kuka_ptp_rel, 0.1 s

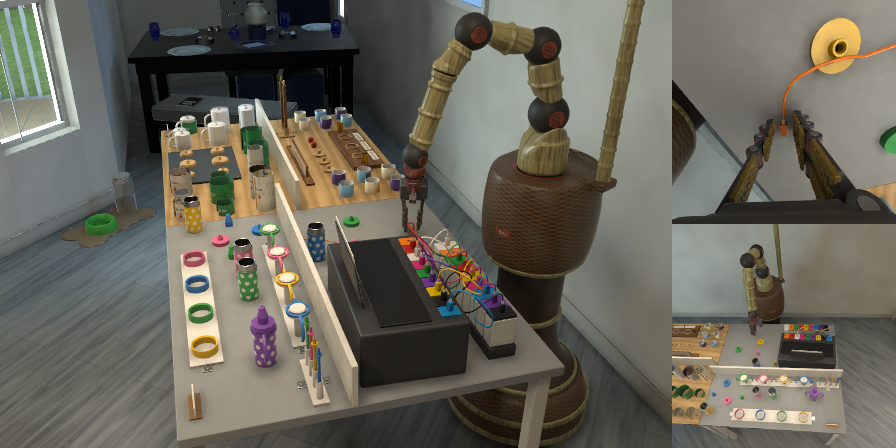R joints 30 13 52 97 -27 22 130, 376 -254 34, -13 -13 -98, 72 -70 0, 28. Torso joints 287. Base. Camera 1840 1162 1102, -55 -69 -47, -78 63 -1

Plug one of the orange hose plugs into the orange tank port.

PTP_REL {A1 0.01, A2 0.16, A3 0.23, A4 -0.19, A5 -0.24, A6 -0.18, A7 0.25}
